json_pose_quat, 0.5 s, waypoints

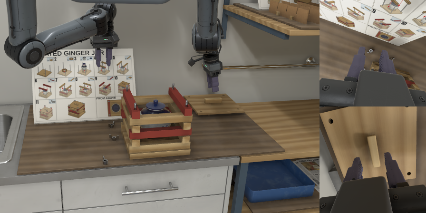R 532 -446 107, 2 -17 -98, -100 -9 0, 45. L 411 45 256, 17 5 -99, 26 -97 0, 30. Base. Camera -1068 40 680, 91 -14 -38, -14 -99 4
{"right": {"position": [0.532, -0.446, 0.107], "rotation": [0.057, 0.736, -0.671, 0.066], "gripper": 0.045}, "left": {"position": [0.411, 0.045, 0.256], "rotation": [0.012, -0.988, -0.130, -0.086], "gripper": 0.030}, "base": [0.000, 0.000, 0.000]}

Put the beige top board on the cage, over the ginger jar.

{"right": {"position": [0.532, -0.451, 0.046]}, "left": {"position": [0.410, 0.044, 0.256]}, "base": [-0.001, 0.000, 0.000]}
